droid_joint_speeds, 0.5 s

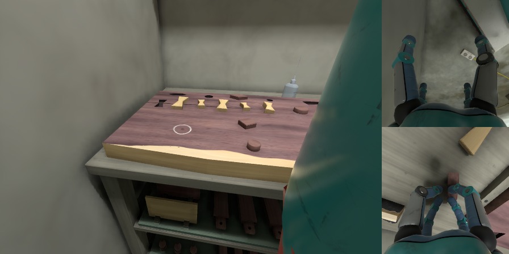R joints -52 49 62 72 69 -92 -77, -83 -781 836, -1 0 -100, 97 22 -1, 20, tips 0 -17 124, 17 0 123, 0 16 123, -17 0 123. L joints -11 32 -55 56 -162 23 -49, 44 375 378, 0 0 -100, 0 -100 0, 126, tips 0 73 123, 73 0 123, 0 -73 123, -73 0 123. Torso joints 423. Base. Head -52 30. Camera 132 -71 1040, 53 -68 -50, -79 -61 0

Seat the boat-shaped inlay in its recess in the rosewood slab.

[0.01, 0.04, 0.00, -0.12, 0.01, 0.02, -0.08, 0.84, 0.000, 0.000, 0.000, 0.000, 0.000, 0.000, 0.000, 0.000, 0.000, 0.000, 0.000, 0.000, 0.00, 0.00, 0.00, 0.00, 0.00, 0.00, 0.00, 0.00, 0.000, 0.000, 0.000, 0.000, 0.000, 0.000, 0.000, 0.000, 0.000, 0.000, 0.000, 0.000, 0.000, 0.000, 0.000, 0.000, 0.00, 0.00]
